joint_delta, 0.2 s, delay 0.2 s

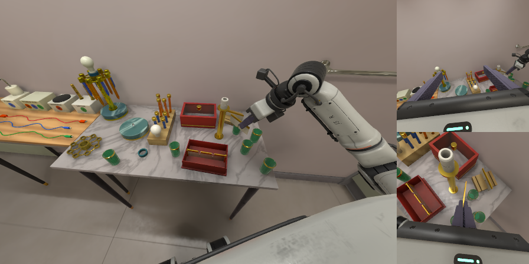R joints 29 56 -11 124 -117 99 22, 468 -315 115, 44 11 -89, 26 -97 1, 2. L joints 61 59 14 131 -86 92 25, 391 246 480, 81 -53 -25, -56 -83 -1, 128. Torso joints 267. Base. Head -17 46. Camera 147 -24 477, 67 -21 -72, -30 -96 0

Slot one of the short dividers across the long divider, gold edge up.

R618481316624445593853498 L503501498499500500500500 B500500500
